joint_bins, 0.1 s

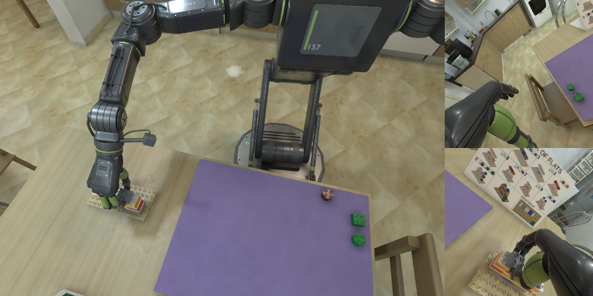R joints 77 77 -87 79 81 -42 14, 525 -530 101, 2 0 -100, 99 -13 2, 26, tips 15 26 124, 24 67 125, 6 67 125, -10 43 56, -22 42 51. L joints 84 67 -54 120 74 -93 48, 444 286 305, 0 -1 -100, -100 0 0, 96, tips 15 12 123, 21 -106 124, 4 -106 125, -13 -107 122, -28 -104 102. Torso joints 359. Base. Camera 746 -231 738, -53 -7 -85, -11 99 -1

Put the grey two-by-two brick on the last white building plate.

129 128 128 128 128 127 128 29 127 118 133 129 133 130 128 133 130 128 128 128 128 128 128 128 128 128 128 128 128 128 255 128 128 128 128 128 128 128 128 128 128 128 128 128 128 128 128 128 128 128
